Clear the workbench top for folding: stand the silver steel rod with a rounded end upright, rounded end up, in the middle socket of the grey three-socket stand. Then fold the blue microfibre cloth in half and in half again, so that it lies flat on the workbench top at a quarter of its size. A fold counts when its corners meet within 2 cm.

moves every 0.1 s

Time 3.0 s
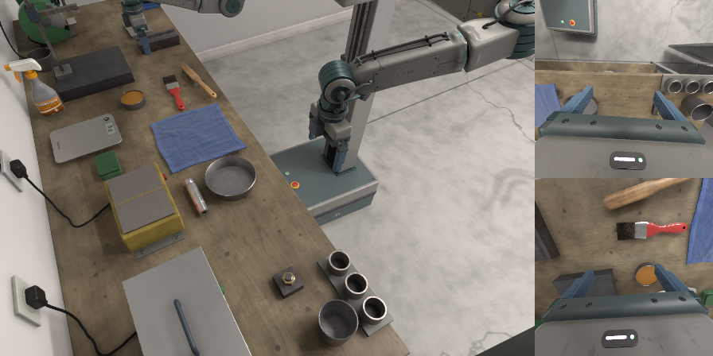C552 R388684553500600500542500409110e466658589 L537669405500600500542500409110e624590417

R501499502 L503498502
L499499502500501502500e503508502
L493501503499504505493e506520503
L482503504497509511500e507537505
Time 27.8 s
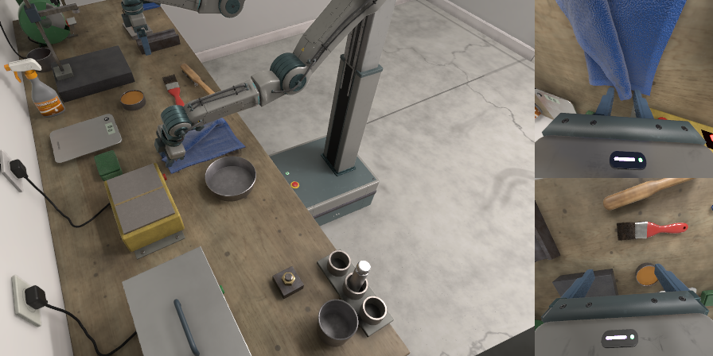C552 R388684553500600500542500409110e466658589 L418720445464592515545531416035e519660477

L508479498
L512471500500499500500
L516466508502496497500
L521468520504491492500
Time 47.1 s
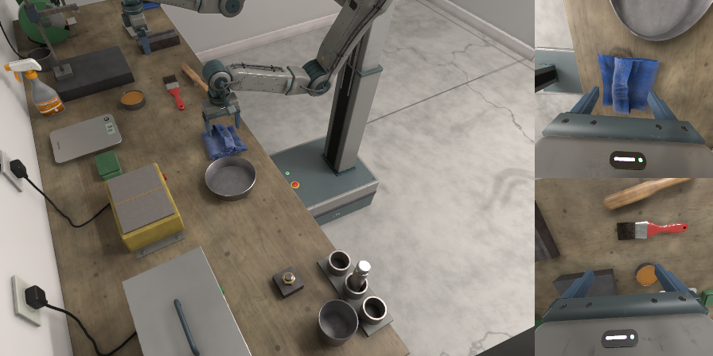C552 R388684553500600500542500409110e466658589 L464711469500600500408500461088e544684504

L503511501
L505521501
L507526502
L514522505
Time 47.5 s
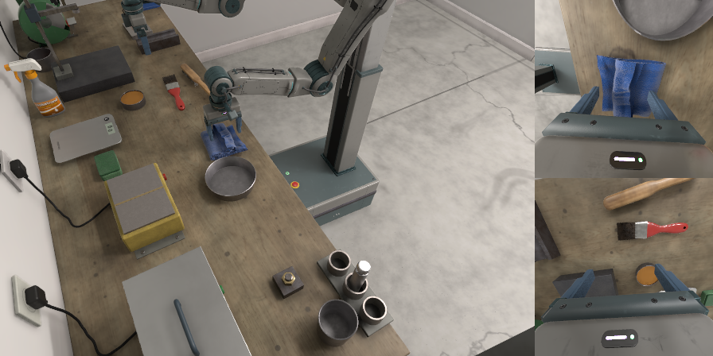C552 R388684553500600500542500409110e466658589 L466717469500600500408500461088e546685505

L522515510
L529506513
L532501515
L533498515
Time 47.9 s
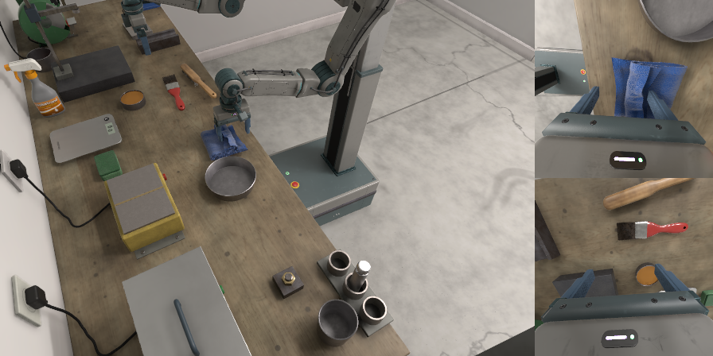C552 R388684553500600500542500409110e466658589 L472720472500600500408500461088e553688508

L532495514
L524484511499500501500
L512473509498500502500
L489472507499500501500
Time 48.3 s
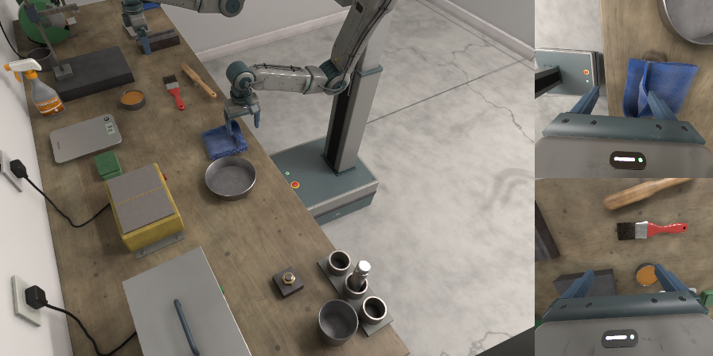C552 R388684553500600500542500409110e466658589 L480715476498600499408498461088e559690513

L468478507500500500500
L452487507501500499500
L445493507501500498500
L451496506502500499500
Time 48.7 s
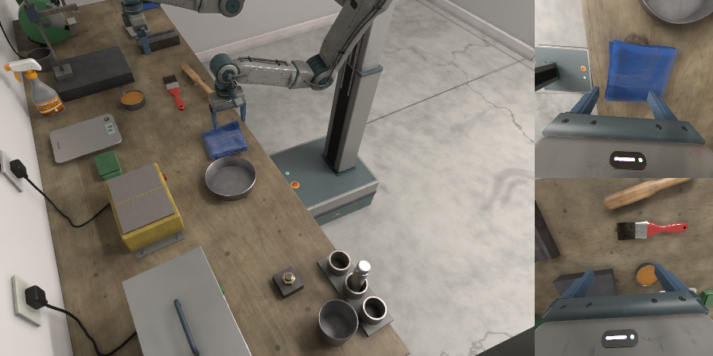C552 R388684553500600500542500409110e466658589 L467711478500600499408500461088e547686514

L462497505503500500500
L478498504
L490498502
hold
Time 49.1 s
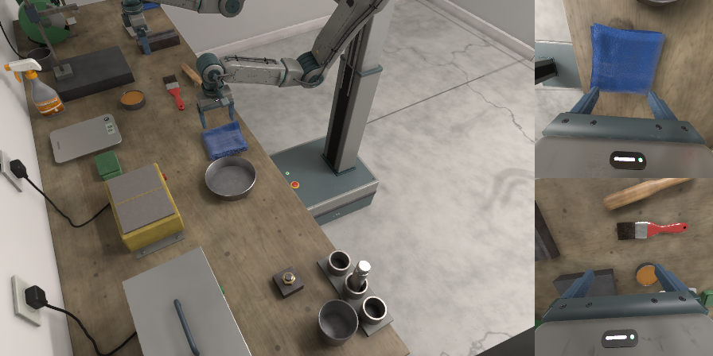C552 R388684553500600500542500409110e466658589 L459711479500600502408501461088e539682513

hold
hold
hold
hold
hold
